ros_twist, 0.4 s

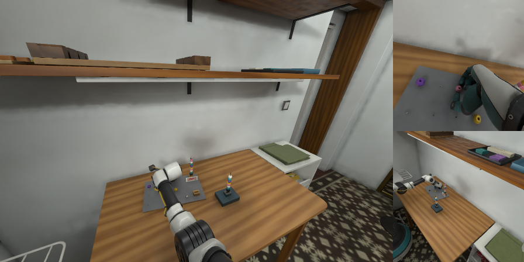R 727 -194 12, 12 23 -97, 88 -47 0, 15, tips 17 26 106, 17 68 108, 6 43 74, -10 41 66, -21 39 60. Base. Camera 106 -47 628, 80 -44 -40, -47 -88 3

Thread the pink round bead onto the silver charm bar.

twist: {linear: {x: 0.000, y: -0.001, z: -0.013}, angular: {x: 0.00, y: 0.00, z: 0.00}}
gripper: {position: 0.015}
thumb: {thumb_x: 0.000, thumb_y: 0.000, thumb_z: 0.000}
index: {index_x: 0.000, index_y: 0.000, index_z: 0.000}
middle: {middle_x: 0.000, middle_y: 0.000, middle_z: 0.000}
ring: {ring_x: 0.000, ring_y: 0.000, ring_z: 0.000}
little: {little_x: 0.000, little_y: 0.000, little_z: 0.000}
cmd_vel: {linear: {x: 0.000, y: 0.000}, angular: {z: 0.000}}
